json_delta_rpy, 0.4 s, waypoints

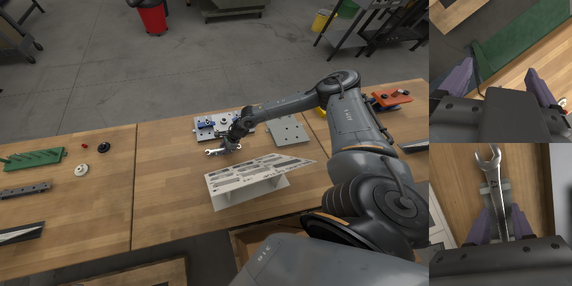R 433 -308 24, 17 29 -94, 86 -51 -1, 37. L 314 474 120, 27 22 -94, 91 28 32, 94. Base. Head -41 63. Camera 207 -42 779, 34 -30 -89, -66 -75 0

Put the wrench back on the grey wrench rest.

{"right": {"position": {"x": -7.7, "y": -13.4, "z": 56.9}, "grip": 0.82}, "head": {"pan": 0.1, "tilt": 0.0}}
